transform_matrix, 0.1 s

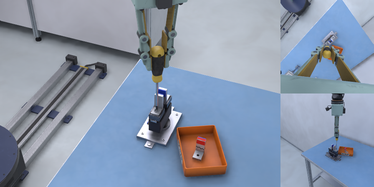R 952 -41 267, 1 1 -100, 78 62 1, 31. Camera 1257 -832 881, -31 69 -65, 92 40 -1
matrix: -0.622 0.783 0.007 0.952 0.783 0.622 0.006 -0.041 0.001 0.009 -1.000 0.267; gripper: 0.031

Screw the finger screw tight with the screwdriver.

matrix: -0.848 0.530 0.009 0.952 0.530 0.848 0.001 -0.042 -0.007 0.005 -1.000 0.267; gripper: 0.000
